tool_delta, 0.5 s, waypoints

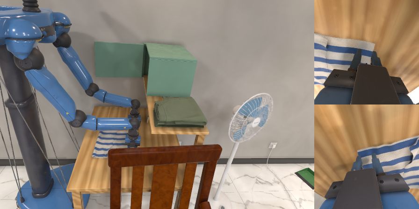R -71 897 982, -1 100 1, -100 -1 -4, 32. L -85 897 1227, 1 100 0, 99 -1 10, 32. Base. Camera 932, 5 47 88, 99 -10 0

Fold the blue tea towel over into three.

R496493500501501496500 L499506499500500500500 B500500500
